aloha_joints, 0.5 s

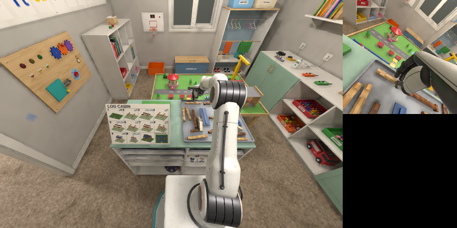R joints 8 44 78 5 26 -23, 829 -62 77, -2 0 -100, 100 0 -2, 8, tips 21 52 177, 34 81 178, 9 81 178, -14 58 94, -30 56 85. Torso joints 509. Base. Head 0 48. Camera 22 156 774, 67 0 -74, 0 -100 0
[0.131, 0.770, 1.357, 0.088, 0.456, -0.409, 0.06, 0.021, 0.052, 0.177, 0.034, 0.081, 0.178, 0.009, 0.081, 0.178, -0.014, 0.058, 0.094, -0.030, 0.056, 0.085, 0.509, 0.000, 0.000, 0.000, 0.001, 0.837]

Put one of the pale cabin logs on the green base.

[0.105, 0.810, 1.311, 0.050, 0.438, -0.337, 0.06, 0.021, 0.052, 0.177, 0.034, 0.081, 0.178, 0.009, 0.081, 0.178, -0.014, 0.058, 0.094, -0.029, 0.056, 0.085, 0.509, 0.000, 0.000, 0.000, -0.001, 0.836]
